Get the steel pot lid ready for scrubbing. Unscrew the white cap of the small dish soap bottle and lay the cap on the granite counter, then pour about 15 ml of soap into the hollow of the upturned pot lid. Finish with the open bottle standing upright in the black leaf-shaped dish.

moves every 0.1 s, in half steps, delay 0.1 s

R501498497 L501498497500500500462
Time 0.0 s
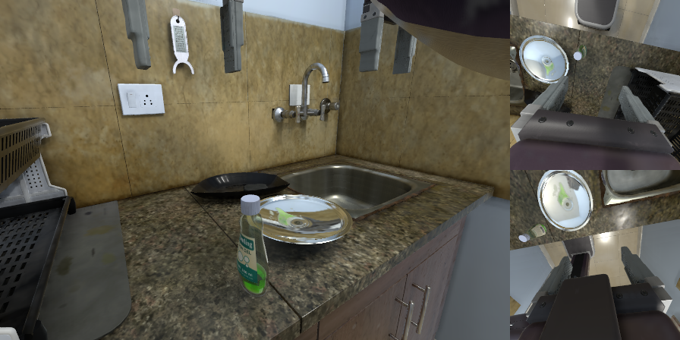C517 R559488365500600501583500555094e573382319 L484490328500600500416500445094e494386277

R497504497504500500500 L501504497500512500500
R489514496512498503500 L504512500500532500500
R480526494520496506500 L509522500500556500500
R473536495527494510500 L513530500500578500500
R470542492529492511500 L514536502500590500500
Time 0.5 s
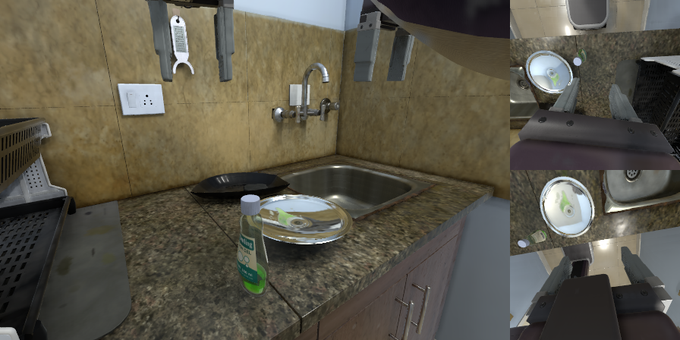C517 R556493365497599511582496557094e572382318 L486494328500600500403500474056e494387279

R467544491532490512500 L517536503500592500500
R465546492531490514500 L515536504502592499500
R463546491530490517500 L514536502501592497500
R459546488531490519500 L517536503500592500500
R460548485527490521500 L517536503500592500500
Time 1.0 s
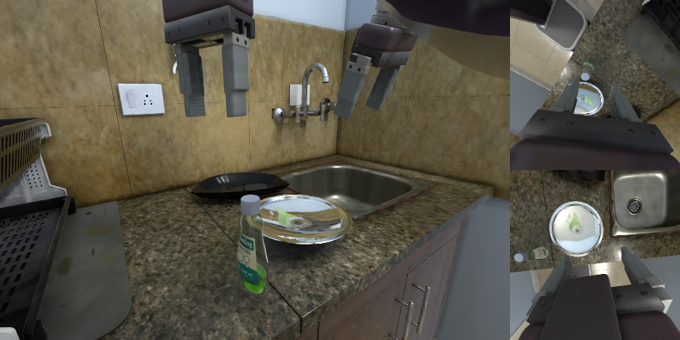C517 R547506364483591538578489562094e567387321 L490505330500600500419500558056e495392286

R463546486525490521500 L515536504502592499500
R463546486524490524500 L514536502502592499500
R463544486523492527500 L514536502502592499500
R463542486522494529500 L517536503500594500500
R466540487522494529500 L515536504500594500500
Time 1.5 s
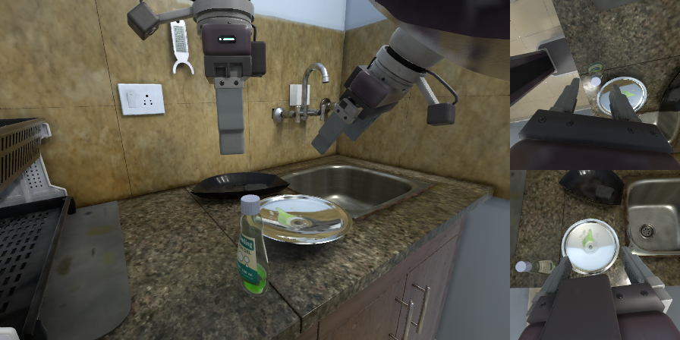C517 R535520361459572556575492566094e556411335 L495517331500600500503500600056e498401294

R467538486520494528500 L514536502502592499500
R470534487520494528500 L514536502502590499500
R474530486520496528500 L514534502502588499500
R482522489515496524500 L512526501502570499500
R487514491509498516500 L509516500502548499500
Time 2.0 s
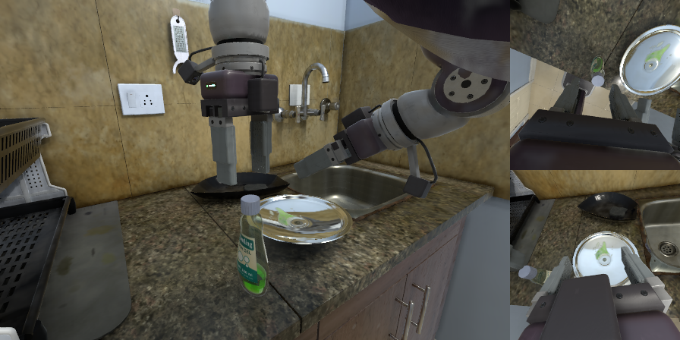C517 R528529359443551564574498568094e552432339 L498526333500600500571500570056e500407298

R493506494506498508500 L505508497500526500500
L501502497
R500498496501500502500
hold
R499498498
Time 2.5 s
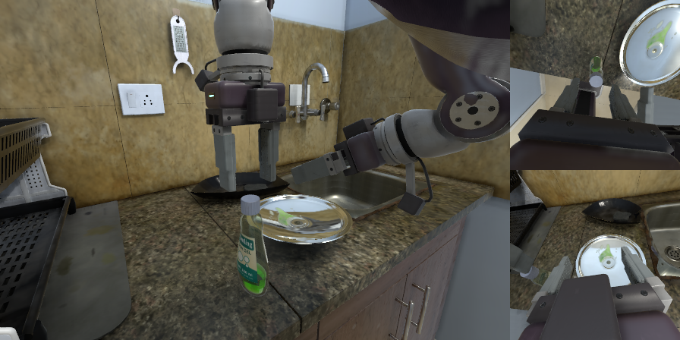C517 R527530358439545565573500568094e551440340 L499528333500600500582500557056e500409300

hold
hold
L500496496
R498498496
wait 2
L499500498500500500490
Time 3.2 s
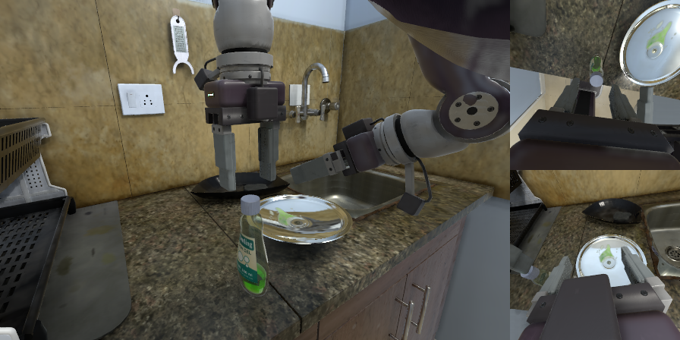C517 R527530358439545565573500568094e551440340 L499527333500600500582500557056e500408299

L502510499
L503522501
L503536501
L502544499
L501536497
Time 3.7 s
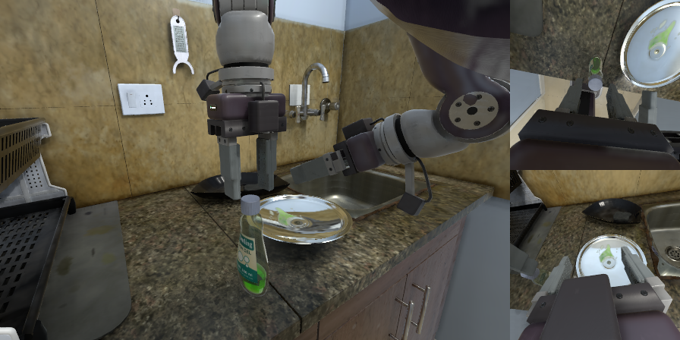C517 R527530358439545565573500568094e551440340 L499532333500600500582500557046e500413302

L501520497502500499490
L499508498
L499502498
hold
L501498497500500500482
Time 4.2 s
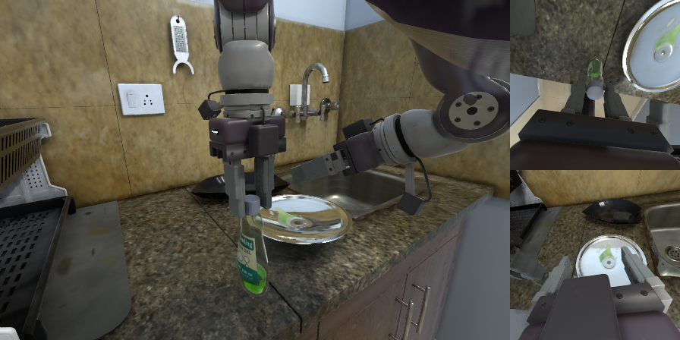C517 R527530358439545565573500568094e551440340 L499538333500600500582500557036e500417304

hold
hold
hold
L499494498
L499476498
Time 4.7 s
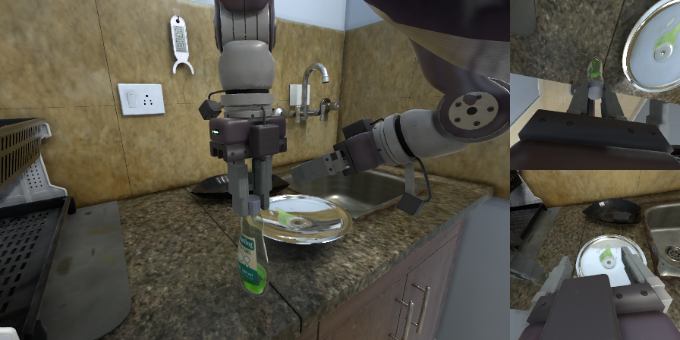C517 R527530358439545565573500568094e551440340 L500538333500600500582500557026e500417304

L500454500
R501496497 L505432506500498500500
L512422521500496500500
L525444550500496500500
L540476576500496500500
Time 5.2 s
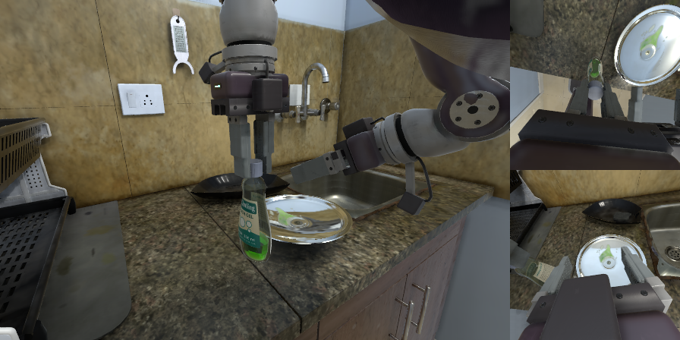C517 R527530358439545565573500568094e551440340 L501523337500600501581500559026e501408299

R500500500 L545492589500496500500
R496500502500500500486 L544494592502496499500
R484498509 L543494588502496499500
R471496522 L541494580502496499500
R458502537 L530496556
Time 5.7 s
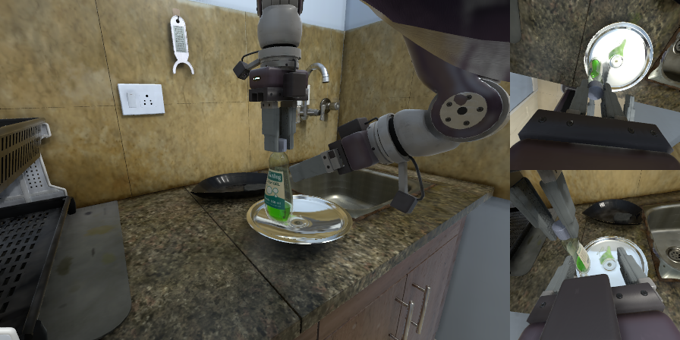C517 R525530360439545565573500568080e550439339 L514521361500600499579501562026e508419306

R449508548 L517496536504498500500
R458508539 L508496518
R473504523
R488502508
hold
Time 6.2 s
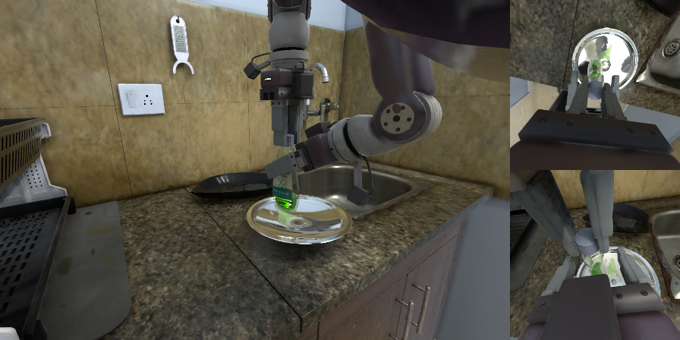C517 R514532370439545565573500568080e545438339 L517521369500600500578500563026e511426309

R501498497
hold
R499498498500500500466
R496494500
R493492503500500500460
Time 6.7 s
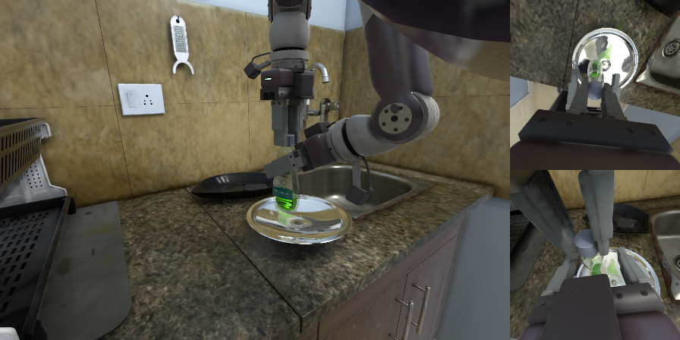C517 R514532371439545565573500568065e545438339 L517521369500600500578500563026e511426310

R495494503500500500473
hold
hold
L500500496500496500500
L500500496500480500500
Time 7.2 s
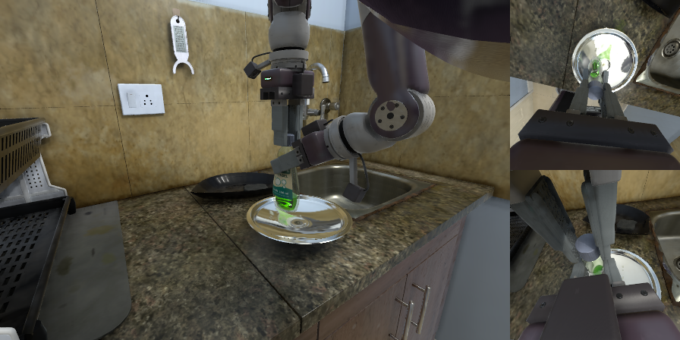C517 R514531371439545565573500568031e545437339 L517520369500600501578500563026e511426309

R499496498500500500490 L500498496500460500500
L500498496500426500500
L498498496500398500500
L497498495499388498500
R499498498 L497498495499386498500
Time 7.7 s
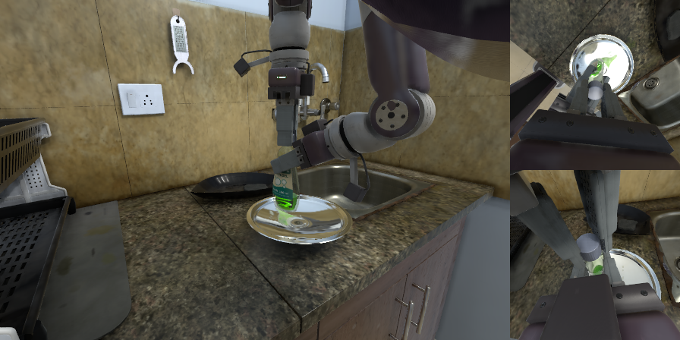C517 R514531371439546565573500569031e545437339 L517520369500600501515499599026e511426309

L499498494498386501500
L499498494498386501500
L499498494497386499500
L499498494497386499500
L499498494498388501500
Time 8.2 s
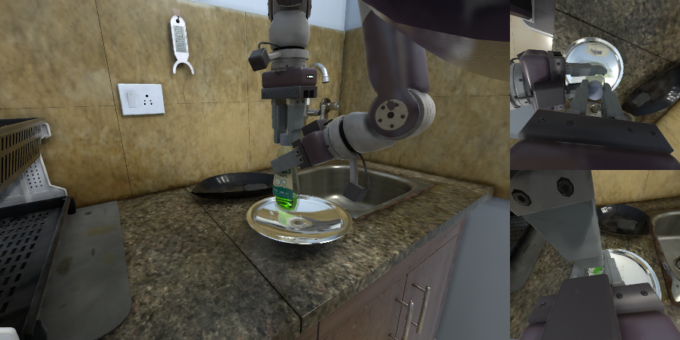C517 R514531371439546565573500569031e545437339 L517520369500600501426499568026e511426309

L499498494498388501500
L499498494499386498500
L499498494499386498500
L499498494497388499500
L499498494499388498500
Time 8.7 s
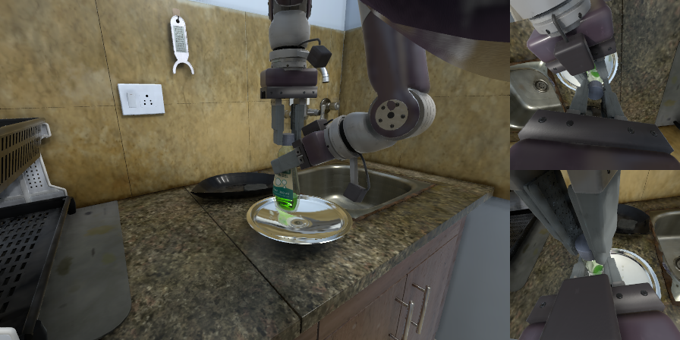C517 R514531371439546565573500569031e545437339 L517520369500600501406500467026e511426309

L499496494499386498500
L499496494499386498500
L502498495499388498500
L502498495499386498500
L500496496499388498500
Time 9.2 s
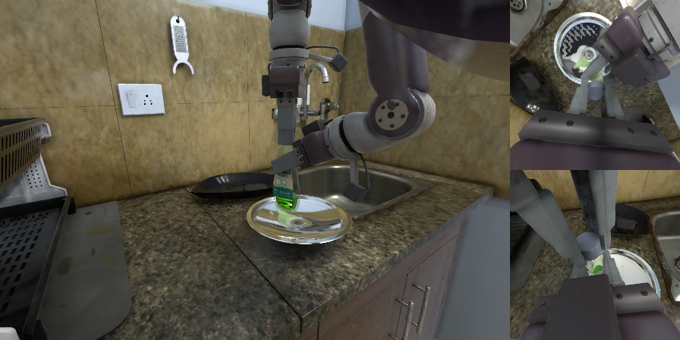C517 R514531371439546565573500568031e545437339 L517520369500600501496501400026e511426309

L500496496499388498500
L500496496500386500500
L500494496500388500500
L500494496499402498500
L500494496500420500500
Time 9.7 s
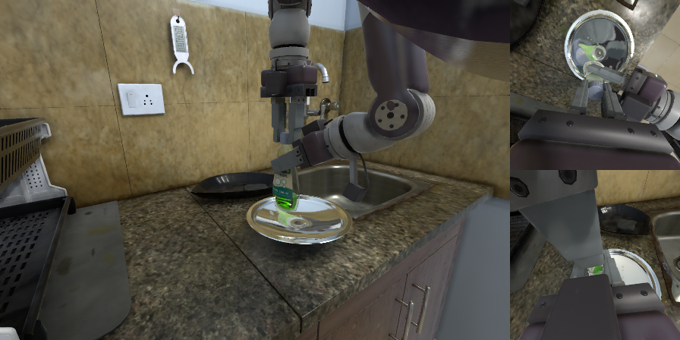C517 R514531371439545565573500568031e545437339 L517519369500600500579500439026e511426309

L500494496500454500500
L501496497500484500500
L500498496500498500500
hold
hold
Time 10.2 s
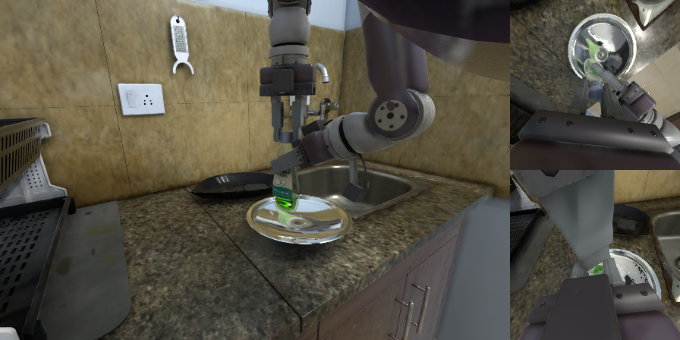C517 R514531371439545565573500568031e545437339 L517519368500600500593500464026e511426309

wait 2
L499480498
L495462494
L475456470
R501498497502500499500 L454468448500502500500
R505500502507500492500 L448514445
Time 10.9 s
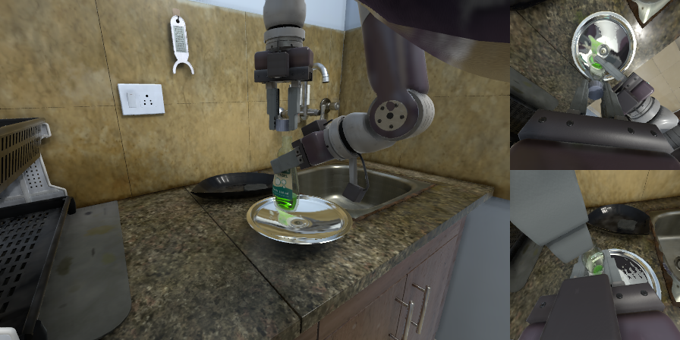C517 R514531372439545565573500568031e545437339 L514512365500600501593500463026e509419306

R513502509515498484500 L452564449498502501500
R523504520523498478500 L458592457
R530506526528498474500 L465600461500502500500
R533508529530496471500 L467602462502504499500
R534506526530496471500 L466602460
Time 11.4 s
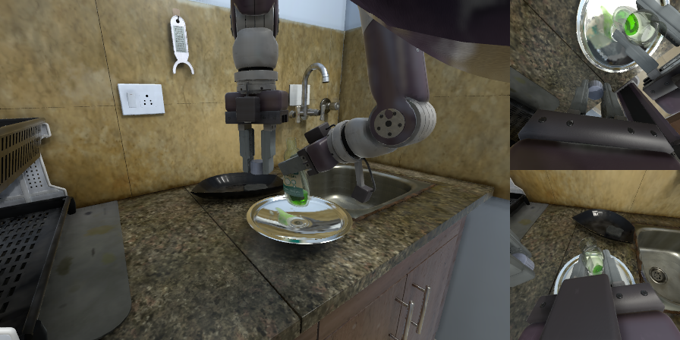C517 R520533378446543573567470567031e547441341 L501535352501600499592499461026e501424307

R531504525530498471500 L466602460503502501500
R531506525532498470500 L467602462501502502500
R532506527532496470500 L471604470501504502500
R531504525530496471500 L478600475
R529504524530498471500 L489580485
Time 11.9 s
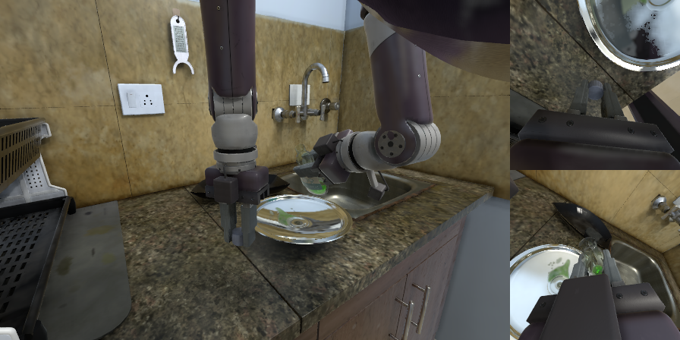C517 R528535385454534582553437556031e551447344 L493562344500600499591499459026e497440311

R528504522528498474500 L496554495
R522502514520498482500 L499530498
R512500508514498487500 L501514497502500499520
R505498502
hold
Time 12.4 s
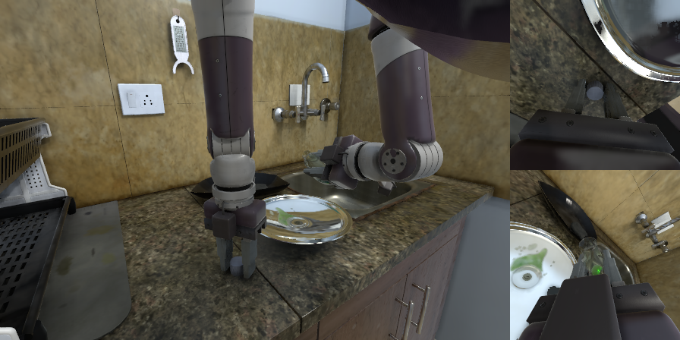C517 R534536390458526587538418543031e555453346 L492573343500600500591500459046e495453311

R499498498
R499498498
hold
hold
hold
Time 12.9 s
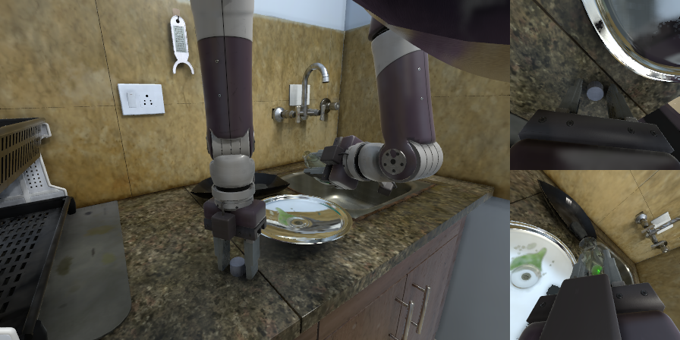C517 R534536390458526587538418543031e555454346 L492573343500600500591500459046e495453311

hold
R500496496
hold
hold
hold
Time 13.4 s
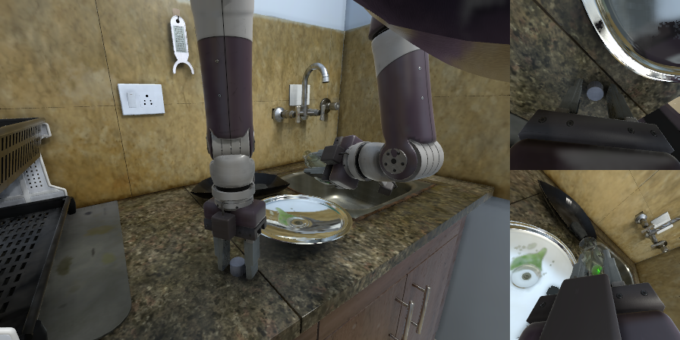C517 R534536390458526587538418543031e555454346 L492573343500600500591500459046e495453311

L499476498
R498498496502500499500 L497452499
R498502496509500491500 L494426505
R497506495518500483500 L489410514500498500500
R497512493527500477500 L476412535500496500500
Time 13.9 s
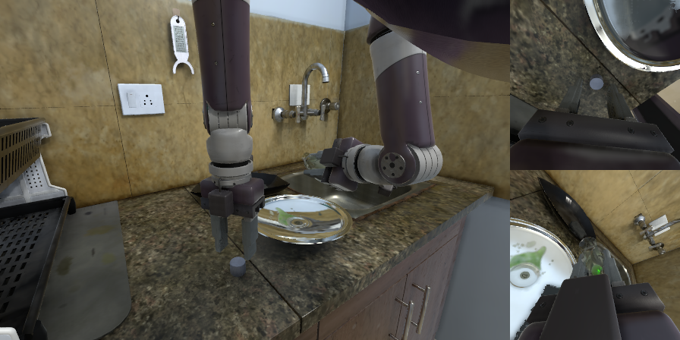C517 R533537390459524588535415539031e554455345 L491561344500600500591500459046e495444311

R496516491533500472500 L463422554
R495514494536500468500 L456428562500496500500
R497510495536500468500 L455428565500496500500
R499504494535500471500 L460432560498496501500
R499500494530500475500 L463438554
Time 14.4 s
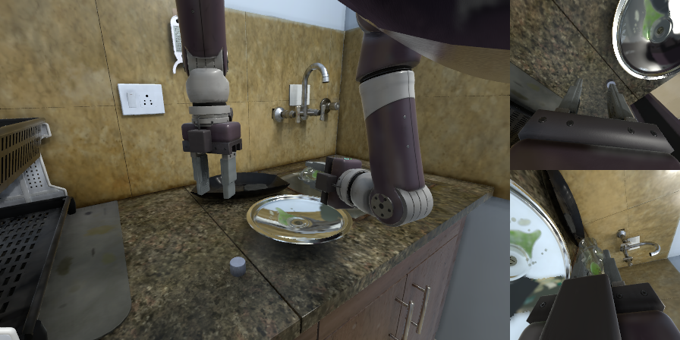C517 R532541389463504593505400506031e550471340 L480538361500600500593500463046e489434310

R499496494527500477500 L473452541500498500500
R497494495524500480500 L482470524
R498494496515500489500 L491486509
L496494502
hold
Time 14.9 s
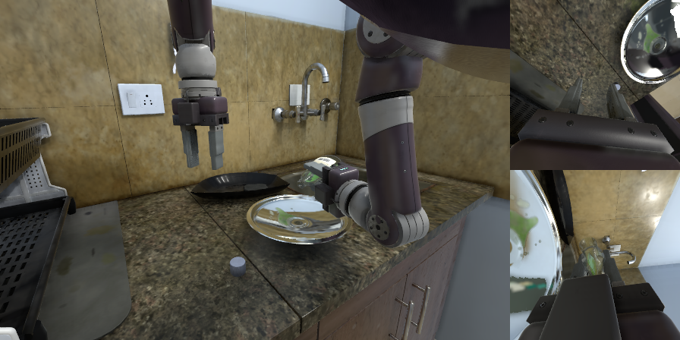C517 R532540388464494593491401490031e550477339 L476531368500600500593500463046e487436311

hold
hold
hold
hold
hold
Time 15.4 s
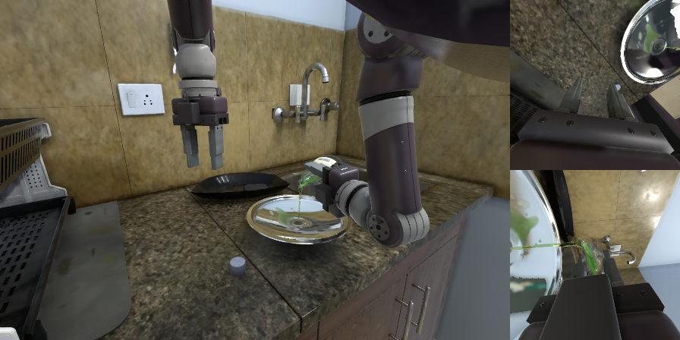C517 R532540388464494593491401490031e550477339 L476531368500600500593500463046e487436311

hold
hold
hold
hold
hold
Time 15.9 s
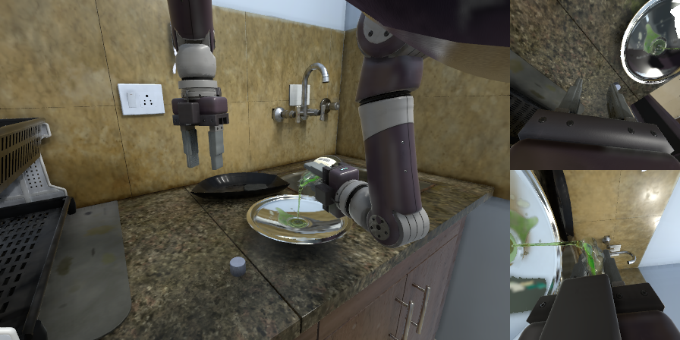C517 R532540388464494593491401490031e550477339 L476531368500600500593500463046e487436311

hold
hold
hold
hold
hold
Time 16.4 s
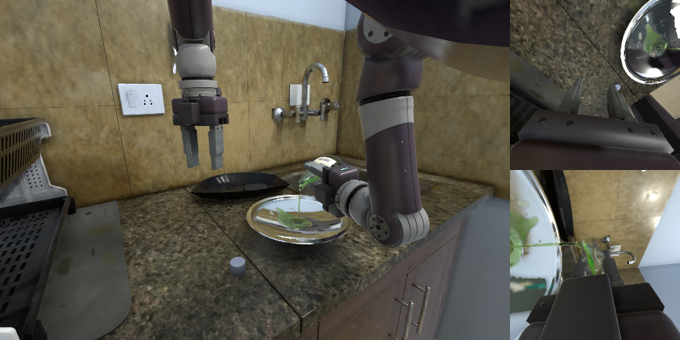C517 R532540388464494593491401490030e550477339 L476531368500600500593500463046e487436311

hold
hold
hold
hold
hold
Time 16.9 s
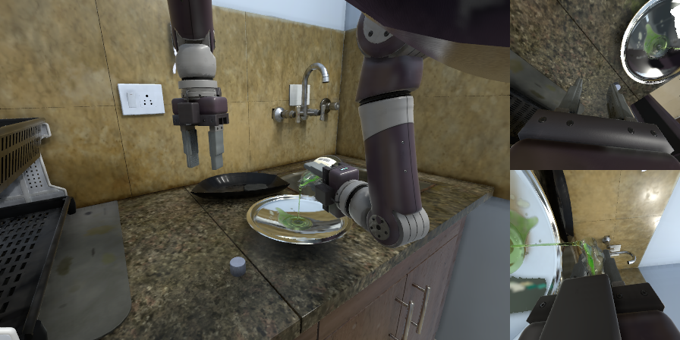C517 R532540388464494593491401490030e550477339 L476531368500600500593500463046e487436311

hold
hold
R499498498498500501500
R501498497491500509500
R502498499482500517500
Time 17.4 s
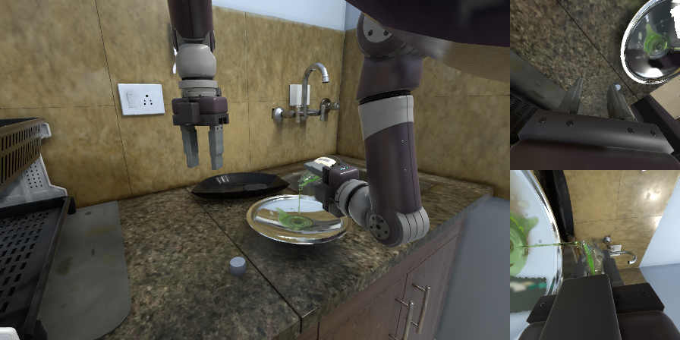C517 R532540388464495593493401492030e550476339 L476531368500600500593500463046e487436311

R503498501471500524500
R503496501465500529500
R503490501464502532500
R502484504464502532500
R499480507462500533500
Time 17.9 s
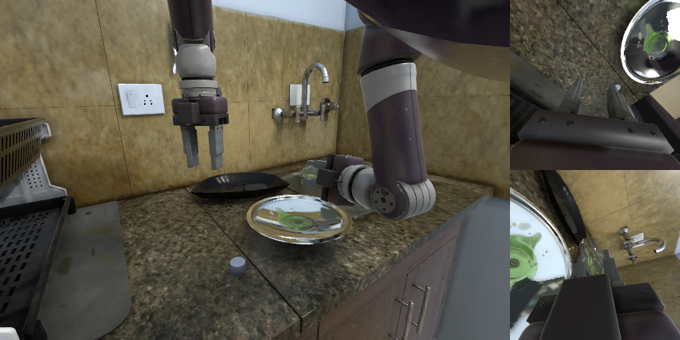C517 R533540389463513592519404521030e550466341 L476531368500600500593500463046e487436311

R491480513463500535500
R461480535467502533500
R430480559468504530500
R415482568468504530500
R411482570468504530500
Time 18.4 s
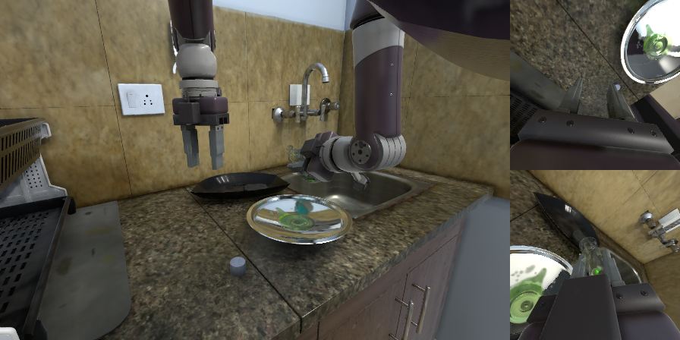C517 R520535401457531585550430551030e549449345 L476531368500600500593500463046e487436311

R411480570470504529500
R412478571470504529500
R412478571470504529500
R413480569470502529500
R412478567470504529500
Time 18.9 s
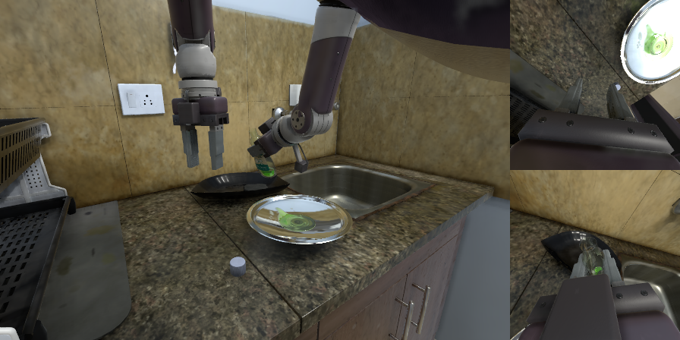C517 R498530420451540577567461563030e544446348 L476531368500600500593500463046e487436311

R414478566470504529500
R422480560473504528500
R436482552478502523500
R455484536485502516500
R475490518492502510500
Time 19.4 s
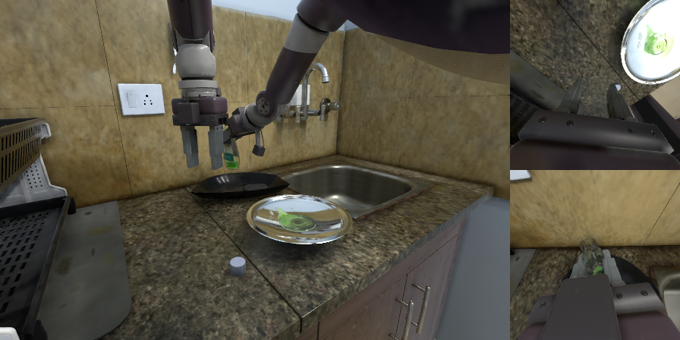C517 R477526437442545568575496567030e540456352 L476531368500600500593500463046e487436311

R487494506
hold
R500496496
R500496496500500500500
hold
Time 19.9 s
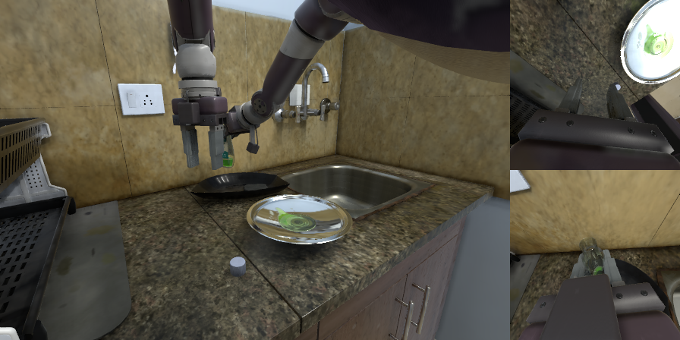C517 R474525439441545567575500566030e539460352 L476531368500600500593500463046e487436311

hold
hold
hold
R502496495
R504496494
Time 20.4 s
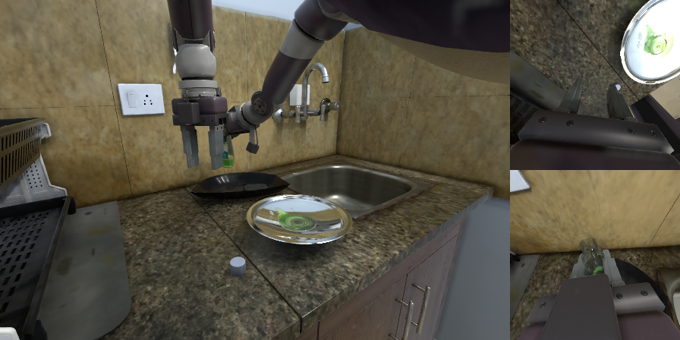C517 R474525439441545567575500566030e539460352 L476531368500600500593500463046e487436311

hold
hold
hold
hold
hold
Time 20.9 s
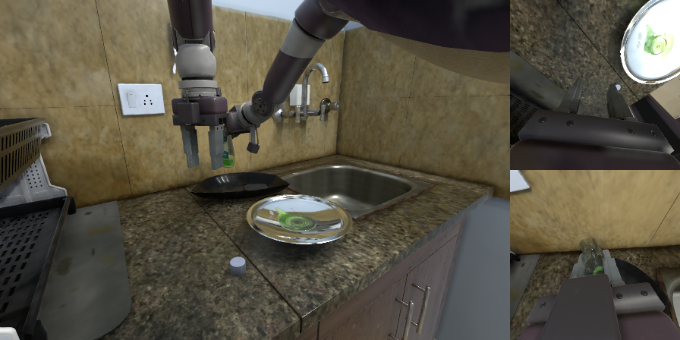C517 R475525439441545567575500566030e540459352 L476531368500600500593500463046e487436311

hold
hold
hold
R500500496 L500502496
R500512496e498520501 L500514496e499520503
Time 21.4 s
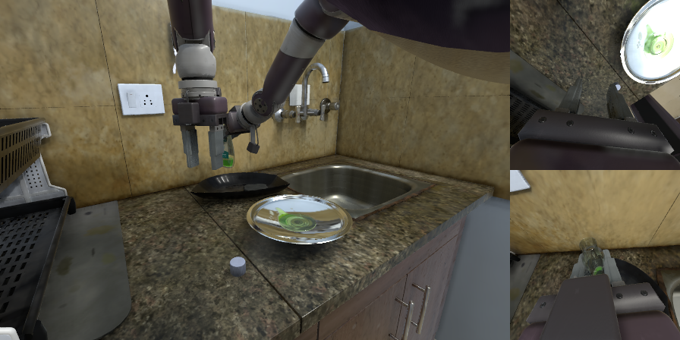C517 R475526439441546567575500566030e540460352 L476531368500600500593500463046e487436311

R500530496e500536500 L501532497e499536503
R500542496e500550500 L499542498e499546503
R501538497e500546500 L499538498e498542501
R501530497e500540500 L501532497e498538501
R502526495e500536500 L500528496e500536500
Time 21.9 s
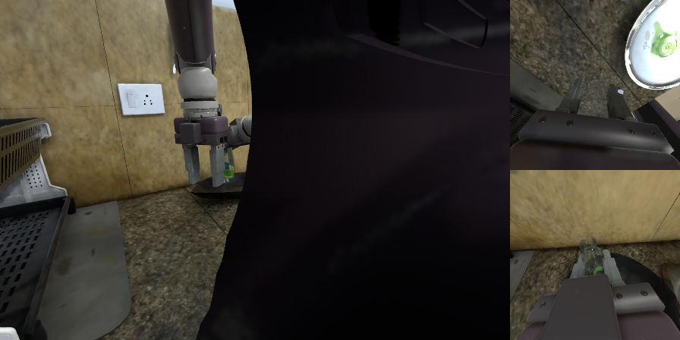C517 R474536439441545567575500566030e540470352 L476542368500600500593500463046e487446311

R502526495e500536500 L500528496e497538499
R500530496e500540500 L501532497e497542499
R500534496e500542500 L501534497e498542501
R500526496e498532501 L499526498e499536498
R501510497e499516503 L499512498e499522498
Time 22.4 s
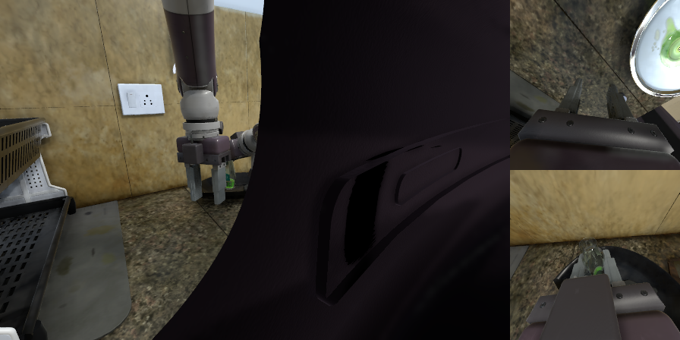C517 R474545439441545567575500566030e540479352 L476551368500600500593500463046e487455311

Re499506503
hold
hold
R500498496
hold
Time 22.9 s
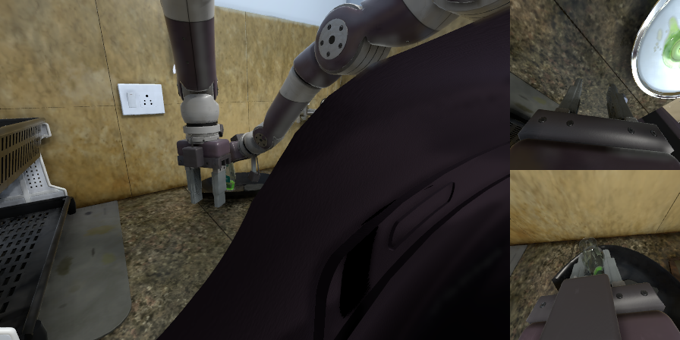C517 R475545439441545567575500566030e539479353 L476551368500600500593500463046e487456311

R500500496
R500502496
R502506495
R502508495
R500508496
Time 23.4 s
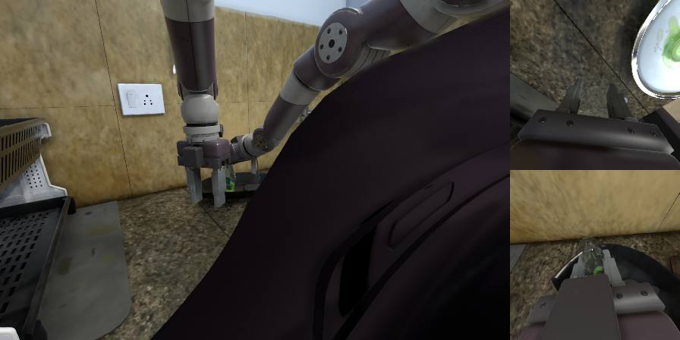C517 R475547439441545567575500566030e539480353 L476551368500600500593500463046e487456311

R500508496
R502510495
R500496496
hold
R501496497
